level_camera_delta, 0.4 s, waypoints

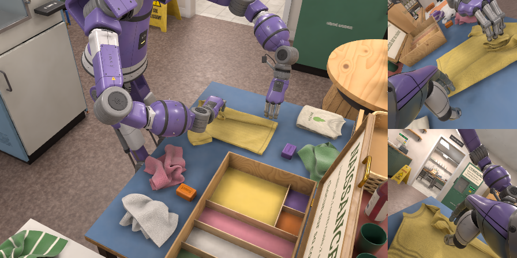R 83 855 1056, 21 86 46, 37 -51 78, 32, tips 15 23 124, 21 70 125, 4 70 125, -13 71 122. L 307 854 1078, 7 98 16, 36 -17 92, 41, tips 14 -19 124, 21 -75 125, 4 -75 125, -13 -76 122. Base. Camera 1699, 0 66 75, 100 0 0

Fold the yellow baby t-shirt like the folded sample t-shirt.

R475459460473524516502t500499500i500500500m500501500r500500500 L500500500500500500501t500500500i500501500m500501500r500501500
